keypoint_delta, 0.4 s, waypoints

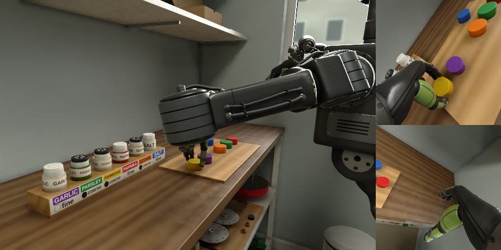R 427 78 1245, 1 100 0, -70 0 71, 96, tips 15 -12 123, 21 106 124, 4 106 125, -13 107 122, -28 104 102. L 32 291 830, 0 100 0, 52 -1 -85, 57, tips 15 -10 125, 23 -82 126, 6 -83 126, -10 -40 66, -22 -40 59. Base. Camera 333, 0 21 98, 100 -2 0

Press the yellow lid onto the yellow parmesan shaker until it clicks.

R500500500 L500511500494500512507500490t500495500i500508500m500509500l501500499
